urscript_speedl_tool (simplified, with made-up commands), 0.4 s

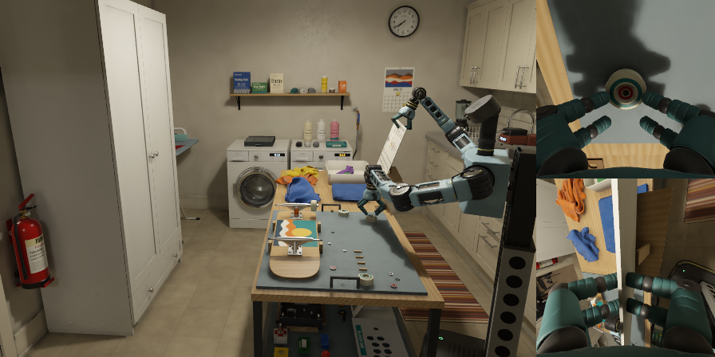R 712 328 2188, -43 90 8, 89 44 -16, 0, tips 19 -7 107, 19 5 107, -19 6 107, -19 -7 108. L 502 697 1850, 0 100 0, -99 0 10, 35, tips 19 26 114, 19 -25 114, -19 -26 115, -19 26 114. Base. Camera 738, 0 26 96, 100 1 0

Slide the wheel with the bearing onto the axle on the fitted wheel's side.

right: speedl(in_tool([-0.001, 0.001, -0.001, 0.00, 0.00, 0.00]), a=5)
right: rq_move(255)
right: set_thumb([0.000, 0.000, 0.000])
right: set_index([0.000, 0.000, 0.000])
right: set_middle([0.000, 0.000, 0.000])
right: set_ring([0.000, 0.000, 0.000])
left: speedl(in_tool([0.036, -0.003, -0.058, 0.00, 0.01, 0.24]), a=5)
left: rq_move(150)
left: set_thumb([-0.001, -0.008, -0.001])
left: set_index([0.000, 0.005, 0.000])
left: set_middle([0.000, 0.000, 0.000])
left: set_ring([0.000, 0.000, 0.000])
set_base([0.000, 0.000, 0.000])
